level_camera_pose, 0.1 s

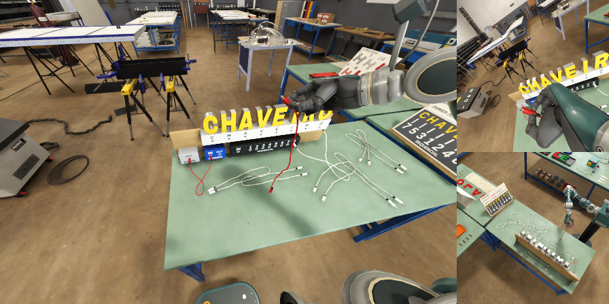R 138 186 333, -87 48 -3, 9 22 97, 1, tips 17 35 106, 19 56 109, 6 46 62, -10 43 56, -22 42 51. Base. Head -11 46. Camera 668, 0 72 70, 100 0 0
R535546333413548497509522597001t500500500i500500500m500500500r500500500l500500500 B500500500 E500500

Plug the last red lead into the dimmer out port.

R535546333413548498509522597000t500505497i501493497 B500558501
